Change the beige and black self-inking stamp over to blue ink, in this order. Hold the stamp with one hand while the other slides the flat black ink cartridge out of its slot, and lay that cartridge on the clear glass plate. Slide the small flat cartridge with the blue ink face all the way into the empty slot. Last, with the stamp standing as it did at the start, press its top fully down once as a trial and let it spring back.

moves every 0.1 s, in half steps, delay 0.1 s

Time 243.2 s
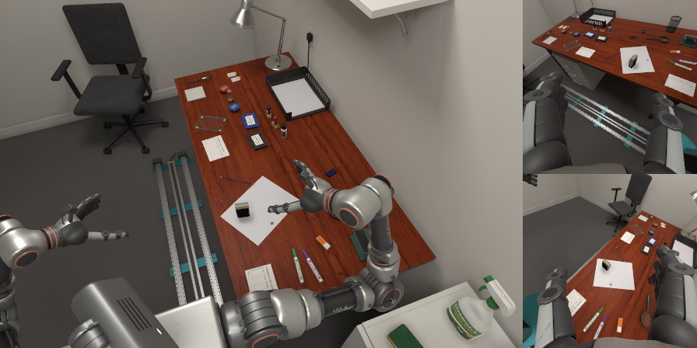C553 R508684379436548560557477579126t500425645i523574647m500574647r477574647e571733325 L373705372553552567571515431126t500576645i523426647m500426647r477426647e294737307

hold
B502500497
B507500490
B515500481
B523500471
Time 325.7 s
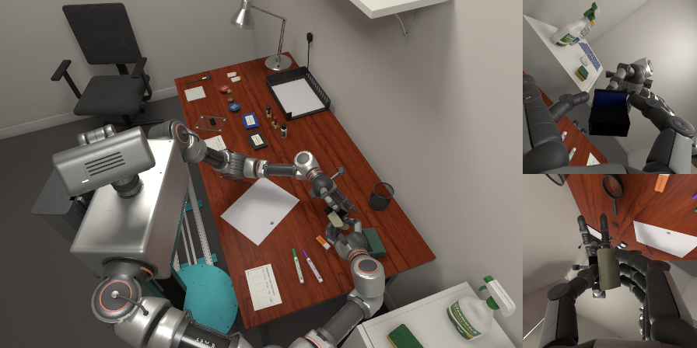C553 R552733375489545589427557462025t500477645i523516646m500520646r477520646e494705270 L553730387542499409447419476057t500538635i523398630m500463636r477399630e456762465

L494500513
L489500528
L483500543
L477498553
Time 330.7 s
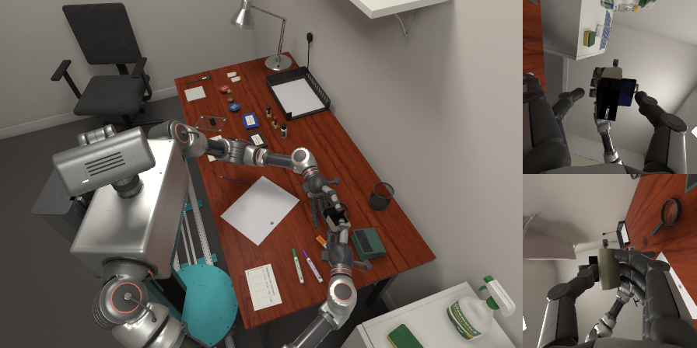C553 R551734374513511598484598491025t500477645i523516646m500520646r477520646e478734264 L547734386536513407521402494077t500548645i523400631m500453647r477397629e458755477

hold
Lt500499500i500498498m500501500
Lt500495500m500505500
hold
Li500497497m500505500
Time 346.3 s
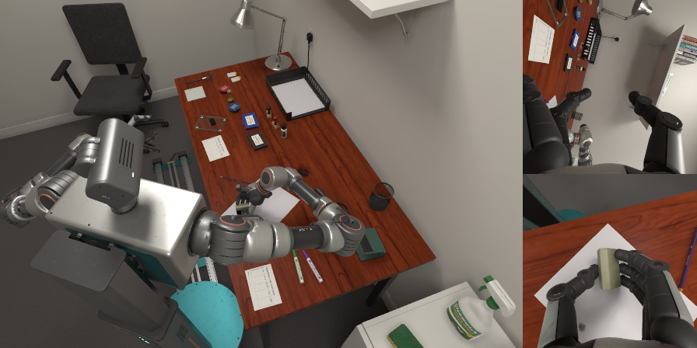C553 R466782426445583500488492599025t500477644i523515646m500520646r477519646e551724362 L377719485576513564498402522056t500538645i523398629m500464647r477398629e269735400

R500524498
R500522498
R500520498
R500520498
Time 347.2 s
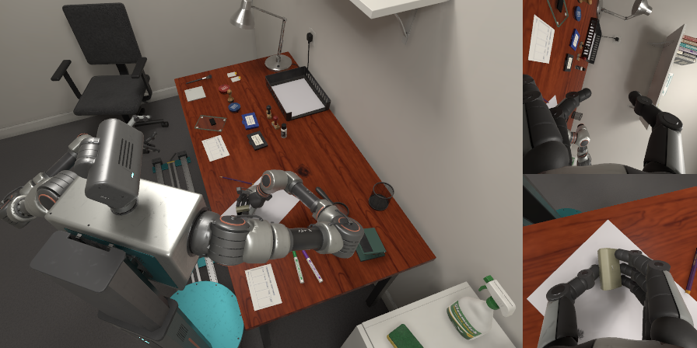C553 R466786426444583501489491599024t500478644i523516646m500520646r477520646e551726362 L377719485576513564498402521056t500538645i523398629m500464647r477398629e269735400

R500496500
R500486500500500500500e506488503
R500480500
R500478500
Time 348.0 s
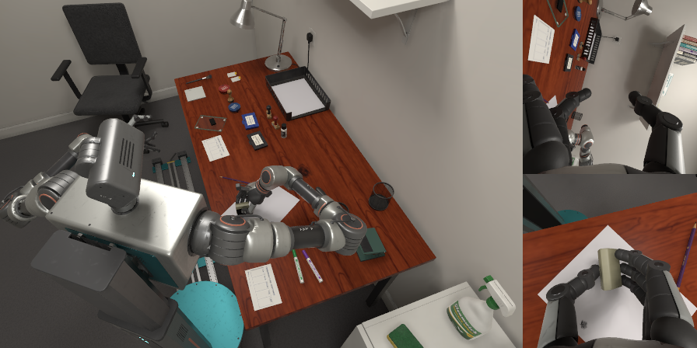C553 R466779426445583501489491599025t500478643i523516646m500521646r477520646e552723363 L377719485576513564498402522056t500538645i523398629m500464647r477398629e269735400

hold
Rt500520492i500489496m500489496r500488496
Rt500507498i500496499m500496499r500496499
Rt500499500i500501500m500501500r500501500
Rt500499500m500501500r500501500
Rt500498500i500503500m500502500r500502500
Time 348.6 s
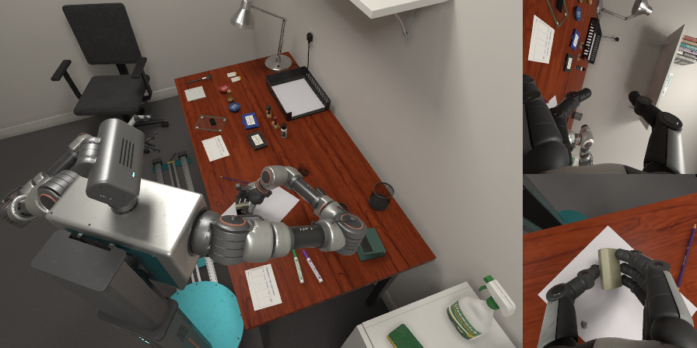C553 R466779426445583501489491599027t500477644i523516646m500522646r477521646e552723363 L377719485576513564498402522056t500538645i523398629m500464647r477398629e269735400

Rt500498500i500503500m500502500r500502500
Rt500494500i500508500m500505500r500506500
Rt500488501i500514500m500509500r500510500
Rt500490501i500513500
Rt500494501
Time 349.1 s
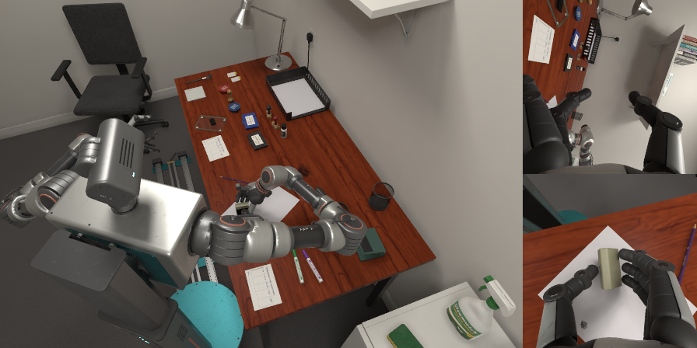C553 R466779426445583501489492599037t500472644i523524646m500527647r477527647e552723363 L377719485576513564498402522056t500538645i523398629m500464647r477398629e269735400

hold
Rt500499500
hold
hold
R508486499t500494500i500505500m500506500r500505500
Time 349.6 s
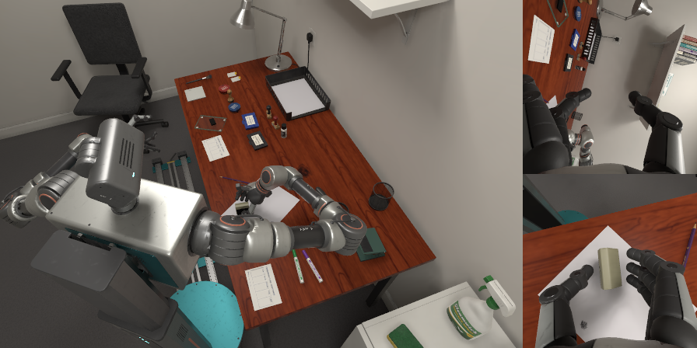C553 R466779426445583501489492599049t500466645i523533646m500532647r477533647e552723363 L377719485576513564498402522056t500538645i523398629m500464647r477398629e269735400

R518472501t500490500i500510500m500510500r500510500
R524462500m500510500
R525454498
R528444500
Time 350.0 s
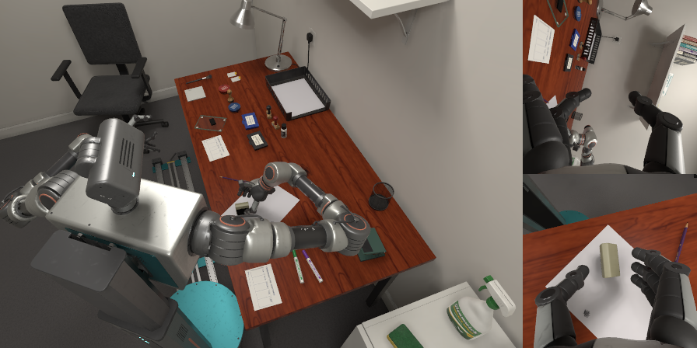C553 R470773426445583501489491599065t500458645i523541647m500541647r477541647e554720361 L377719485576513564498402522056t500538645i523398629m500464647r477398629e269735400

R532436501
R535430499
R535426499
R536426500
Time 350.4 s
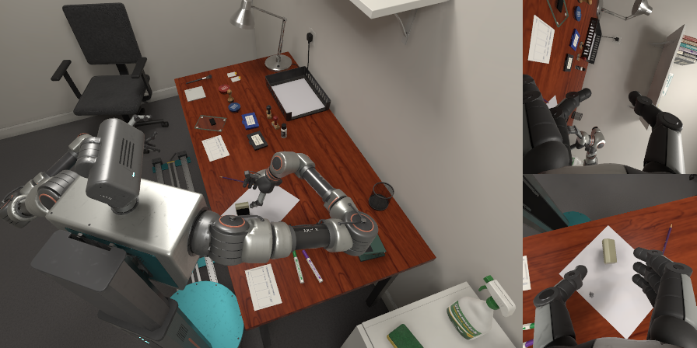C553 R478758426445583501489491599069t500456645i523542646m500543647r477543647e557713358 L377719485576513564498402522056t500538645i523398629m500464647r477398629e269735400

R535430499
R520456499
R506486501
hold
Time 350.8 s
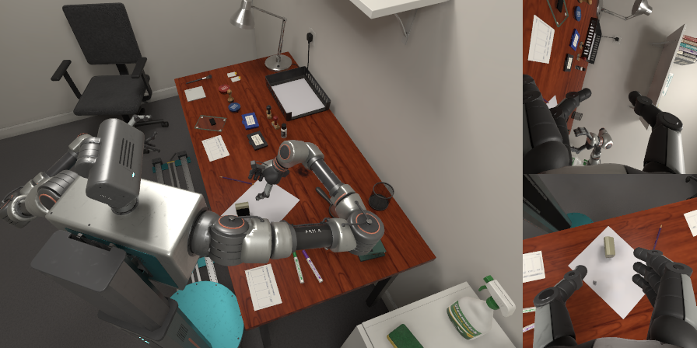C553 R483746426445583501489491599069t500456645i523543646m500543647r477543647e559707355 L377719485576513564498402522056t500538645i523398629m500464647r477398629e269735400

hold
hold
hold
hold
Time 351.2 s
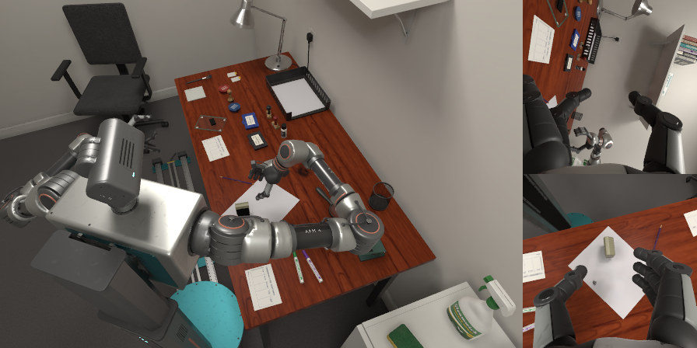C553 R483746426445583501489491599069t500456645i523543646m500543647r477543647e559707355 L377719485576513564498402522056t500538645i523398629m500464647r477398629e269735400

hold
hold
hold
hold
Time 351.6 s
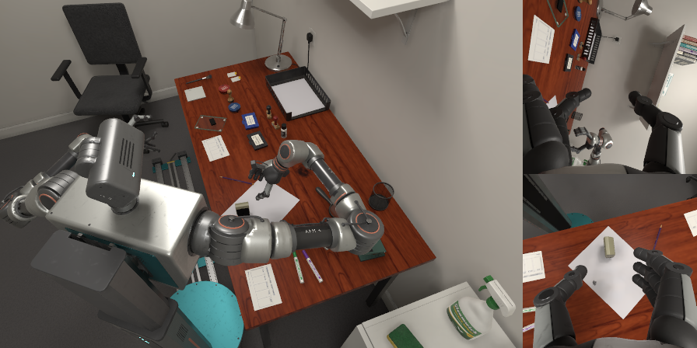C553 R483747426445583501489492599069t500456645i523543646m500543647r477543647e559707355 L377719485576513564498402522056t500538645i523398629m500464647r477398629e269735400

done
